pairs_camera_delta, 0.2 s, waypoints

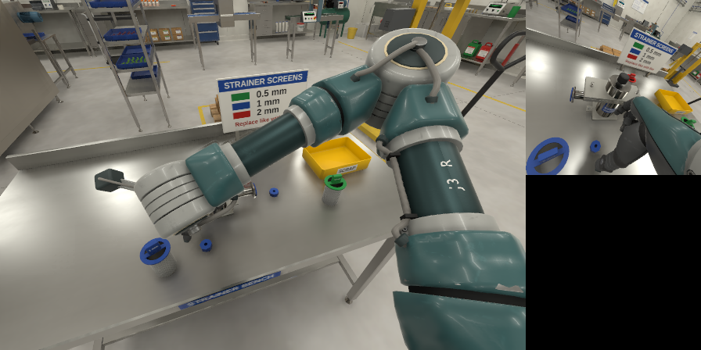R -143 87 465, -22 68 70, 15 -68 72, 60, tips 15 -4 125, 15 98 126, 7 44 74, -10 39 64, -21 39 58. Base. Camera 518, 0 -74 -68

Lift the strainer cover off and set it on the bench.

position x=+1 y=-43 z=-35 rotation rx=+1.7 ry=-4.5 rz=+7.5 grip=+1 thumb thumb_x=+0 thumb_y=+0 thumb_z=+0 index index_x=+0 index_y=+0 index_z=+0 middle middle_x=+0 middle_y=+0 middle_z=+0 ring ring_x=+0 ring_y=+1 ring_z=+2 little little_x=+0 little_y=+0 little_z=+1 | base forward=+0 left=+0 turn_left=+0.0
